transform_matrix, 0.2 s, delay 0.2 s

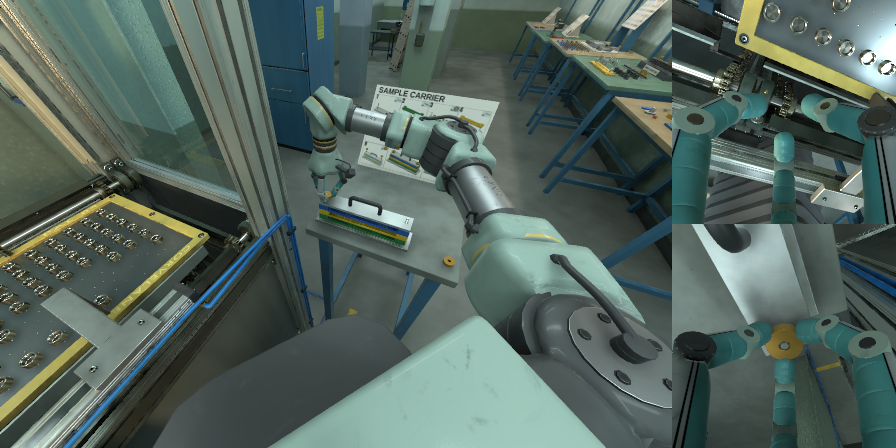R 577 -248 99, 0 0 -100, 21 98 0, 23, tips 0 -19 146, 18 8 146, -16 10 146. L 350 471 225, 0 0 -100, 100 2 0, 32, tips 0 24 147, 21 -12 147, -20 -12 147. Base. Head -27 47. Camera 98 -35 532, 60 -31 -73, -45 -89 0
right matrix: -0.977 0.213 -0.005 0.577 0.213 0.977 -0.001 -0.248 0.004 -0.002 -1.000 0.099; gripper: 0.023; thumb: 0.000 -0.019 0.146; index: 0.018 0.008 0.146; middle: -0.016 0.010 0.146
left matrix: -0.021 1.000 -0.004 0.350 1.000 0.021 -0.003 0.471 -0.003 -0.004 -1.000 0.225; gripper: 0.032; thumb: 0.000 0.024 0.147; index: 0.021 -0.012 0.147; middle: -0.020 -0.012 0.147
base: 0.000 0.000 0.000
head: -0.468 0.821

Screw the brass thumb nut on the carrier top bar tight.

right matrix: -0.946 0.325 -0.003 0.576 0.325 0.946 0.002 -0.247 0.004 0.001 -1.000 0.100; gripper: 0.008; thumb: 0.000 0.002 0.135; index: -0.010 -0.002 0.129; middle: 0.006 -0.010 0.129
left matrix: -0.021 1.000 -0.004 0.349 1.000 0.021 -0.003 0.471 -0.003 -0.004 -1.000 0.225; gripper: 0.031; middle: -0.020 -0.011 0.146
base: 0.000 0.000 0.001
